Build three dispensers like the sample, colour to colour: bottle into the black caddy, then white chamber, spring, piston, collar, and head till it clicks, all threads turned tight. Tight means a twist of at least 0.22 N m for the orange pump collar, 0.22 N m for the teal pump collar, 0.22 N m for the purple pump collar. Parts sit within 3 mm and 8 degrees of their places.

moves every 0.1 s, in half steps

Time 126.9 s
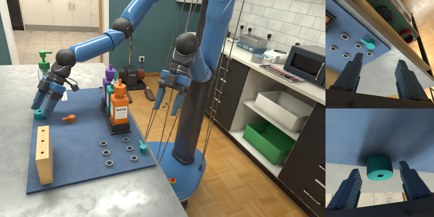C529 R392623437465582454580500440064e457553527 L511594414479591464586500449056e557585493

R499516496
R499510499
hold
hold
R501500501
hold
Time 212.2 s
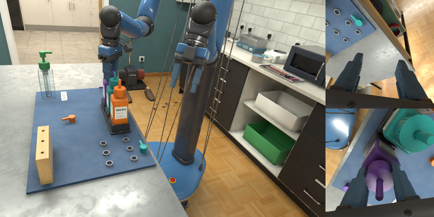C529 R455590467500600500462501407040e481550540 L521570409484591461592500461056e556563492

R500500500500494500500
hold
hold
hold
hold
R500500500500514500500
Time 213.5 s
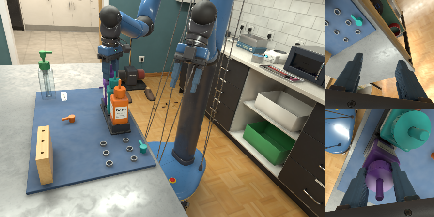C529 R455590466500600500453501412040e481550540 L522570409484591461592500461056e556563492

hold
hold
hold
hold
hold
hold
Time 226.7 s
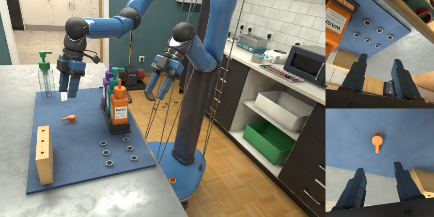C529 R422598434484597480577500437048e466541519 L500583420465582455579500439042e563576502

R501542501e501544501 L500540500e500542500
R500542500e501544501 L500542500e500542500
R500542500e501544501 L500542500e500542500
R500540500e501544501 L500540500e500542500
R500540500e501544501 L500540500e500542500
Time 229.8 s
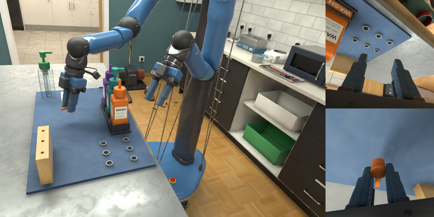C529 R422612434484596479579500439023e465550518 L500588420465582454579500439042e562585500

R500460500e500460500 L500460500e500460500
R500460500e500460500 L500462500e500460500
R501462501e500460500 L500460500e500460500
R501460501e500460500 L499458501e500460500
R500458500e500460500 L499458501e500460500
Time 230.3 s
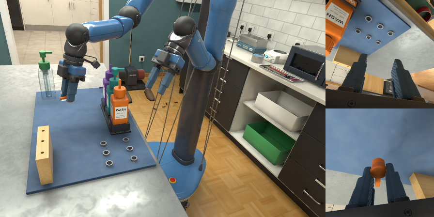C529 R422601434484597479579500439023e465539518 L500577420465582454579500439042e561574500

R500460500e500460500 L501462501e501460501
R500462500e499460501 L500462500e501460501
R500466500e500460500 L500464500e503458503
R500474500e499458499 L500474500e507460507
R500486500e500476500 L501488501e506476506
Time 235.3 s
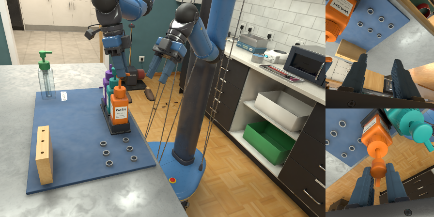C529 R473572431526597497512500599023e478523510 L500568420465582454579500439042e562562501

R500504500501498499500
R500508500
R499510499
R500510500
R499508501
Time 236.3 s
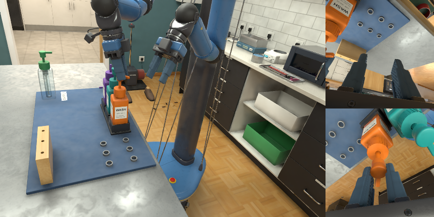C529 R473574431526597497511500599023e477522510 L500568420465582454579500439042e562562501

R500508500
R500514500
R500520503
R500526503
R500530503
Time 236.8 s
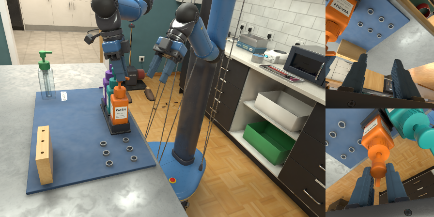C529 R473575431526597496511501599023e477521510 L500568421465582454579500439042e562562501

R500534503
R500534503 L497502494
hold
hold
hold
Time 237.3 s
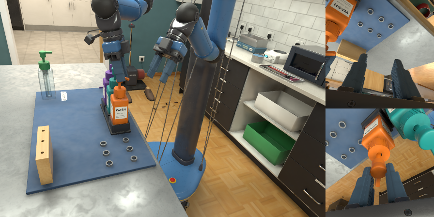C529 R472576431526597496511501599023e477521510 L500568421465582454579500439042e562562501

R501536504
R501538504
R501540504
R500534503
hold
R501534504
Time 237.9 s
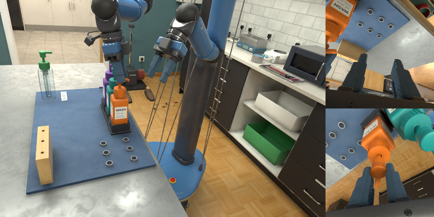C529 R472577431526597496511501599023e477521510 L500568421465582454579500439042e562562501

hold
hold
R501524504
R501514504503500497519
R500512503
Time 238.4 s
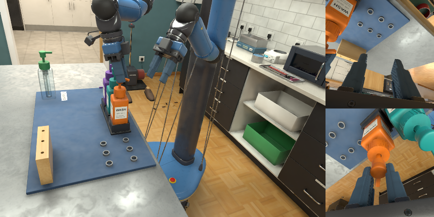C529 R473576431526596496511501599023e477522510 L500568421465582454579500439042e562562501

hold
hold
R503500500
hold
R501498501
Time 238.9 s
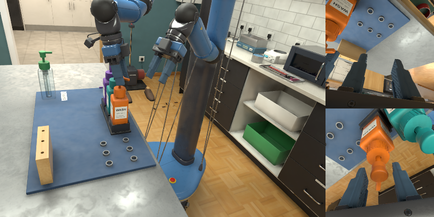C529 R473578431527596497511500599042e477522510 L500568420465582454579500439042e562562501

hold
hold
hold
R499480499500508500500 L520500492503492497500
R499462499500522500500 L546500481506484497500
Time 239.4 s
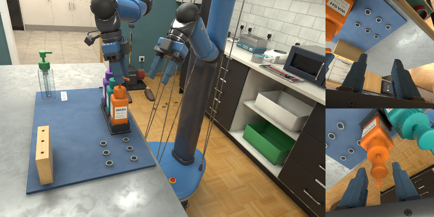C529 R472575431527596496516500599042e477522510 L503568419468583454581500442042e562562501

R500462497501552501500 L573500466510476496500
R502472496503578500500 L594502457513470493500
R499480496501590499500 L604502453513466493500
R496484493500594497500 L600502454513464493500
R494490494499594499500 L581502464510472493500
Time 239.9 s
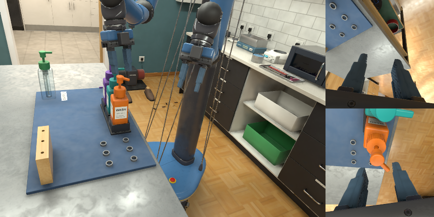C529 R472568430517596479580499560042e479531517 L528569407484589457595501467042e558563495

R494492497499594499500 L557502476509480495500
R494496497499596499500 L530500488
R493496498499596499500 L510498496500496497500
R493498501499594499500
R491500503499594501500 L499500501
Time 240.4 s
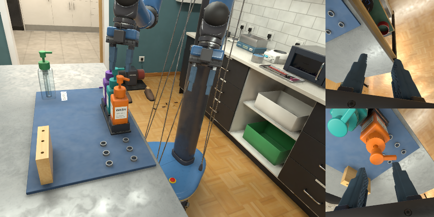C529 R470567429495596472597498475042e485536521 L533569405489590459596500474042e557562492

R493502501497594503500
R493502501497594503500
R493506504498594504500
R493508507500590506500
R493510507500574506500
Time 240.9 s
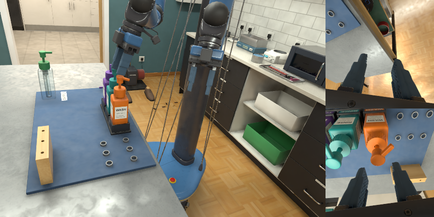C529 R468569430471595486545500410042e491533517 L533569405489590459596499474042e557563492

R496510504498554504500
R497506503497530503500
R500502503
hold
hold
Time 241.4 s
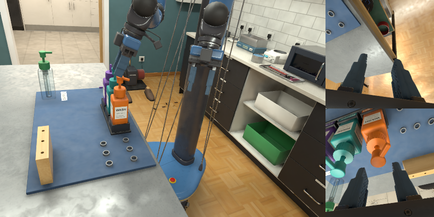C529 R467570431467594491527500404042e492531515 L533569405489590459596499474042e557563492

hold
R500510500501500499500
R500518500
R499522499500502500500
R497520500500502500478
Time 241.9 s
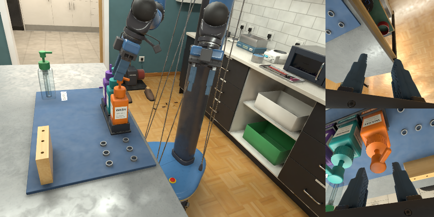C529 R467574431467594492526500403042e492531515 L533569405489590459596499474042e557563492

R499516501500500500500
R500510500
hold
R500500500
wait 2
R500500500500500500495
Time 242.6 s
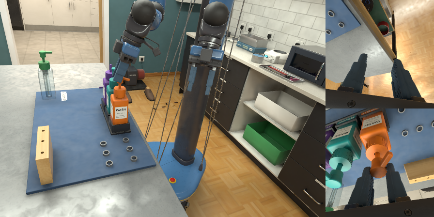C529 R467576431467594492526500404024e492531515 L533569405489590459596499474042e557563492

hold
hold
R500500500500486500500
R501500499500470500500
R503500497500452500500
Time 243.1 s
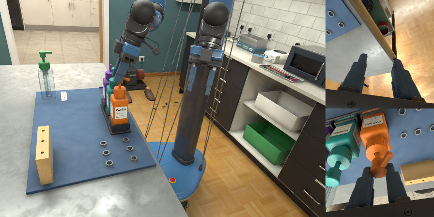C529 R467576430468594489533500406024e491533516 L533569405489590459596499474042e557563492

R503500494500438500500
R503500494499432499500
R506500494499434499500
R504500496500448500500
R503500497500462500518
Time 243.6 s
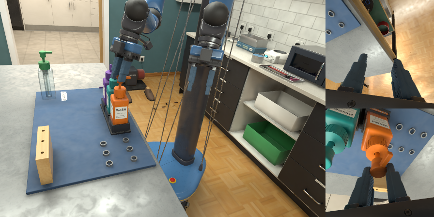C529 R468576429480594473579500439024e489539522 L533569405489590459596499474042e557563492

R503500497500480500500
hold
hold
R500500500500500500500
hold
hold
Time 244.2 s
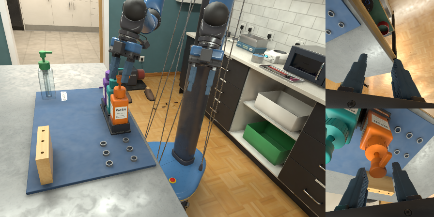C529 R468576429483594471586500449042e488539523 L533569405489590459596499474042e557563492

hold
R500474503500502500500 L481504521500520497506
R497448506500504500500 L460510542499542493500
R477436525499508501500 L438516565496566490500
R452438551499512501500 L420520585496582487500
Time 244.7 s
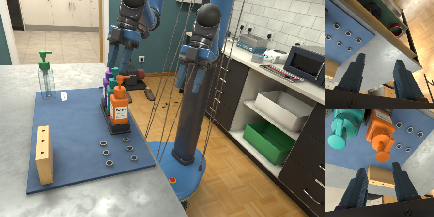C529 R465566432481594471584500446042e488539523 L523572415480591463580493440048e559562498

R432454576499512501500 L413520597496590484500
R420472593499514501500 L412520599496594484500
R413486600499514501500 L413524600496594487500
R412496601499514501500 L416526600496592487500
R412502601500516503500 L416524600496594487500
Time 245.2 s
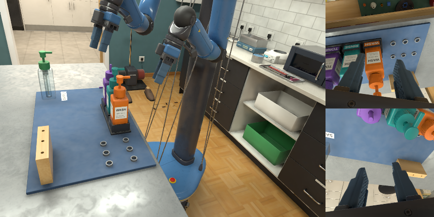C529 R443560458477593472576499435042e480547536 L499578443469593482504483402048e566562504

R413502600500516503500 L416524600496594487500
R413502600499514501500 L417524599496594487500
R412502601499514501500 L417524599496594487500
R410502603500516503500 L416524600497592486500
R413500603500516503500 L414526599497592486500
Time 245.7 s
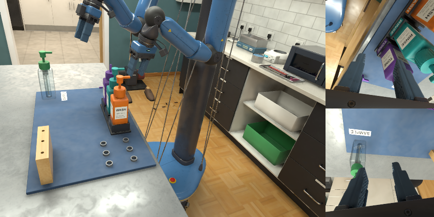C529 R419560485471592474566500425042e474554551 L477585470476597504425484436048e560563496

R414498601500514503500 L415530596499594487500
R414498601500514503500 L417532593502594487500
R414500601500516503500 L422538592506594486500
R419500597500516503500 L426544588509592483500
R435500576499512501500 L432552579512588483500
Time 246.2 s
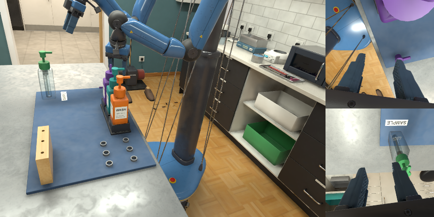C529 R397560512466591477556500417042e468555562 L456596494501598518402498517048e535560492

R454500553499508501500 L438558574516582485500
R475500529 L449558560517570486500
R493498510 L461554546519558488500
L468552539517552489500
L474544533516544490500
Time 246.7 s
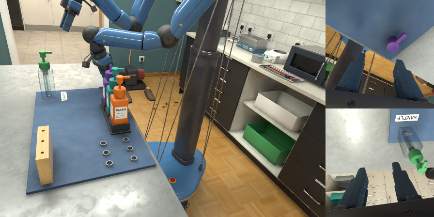C529 R392560518465591478554500416042e466555565 L444612509528593525429502570048e510549494

L480532528513536493500
L487518515507522496500
L496506504
L500500500
hold
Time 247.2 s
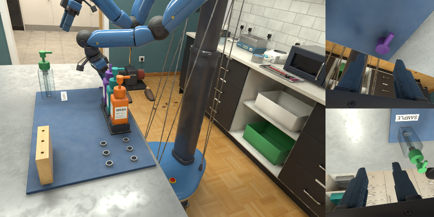C529 R392560518465591478554500416042e466555564 L442616512534590525439501579048e500542496

hold
hold
L500500500500502500500
hold
L500500500500500500500
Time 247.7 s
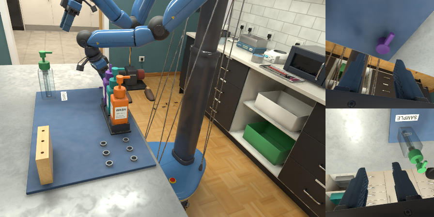C529 R392560518465591478554500416042e466555564 L442616512534591525439501580048e500542496

hold
L501510504
L501524507501502501500
L503532509
L506534506500500500466
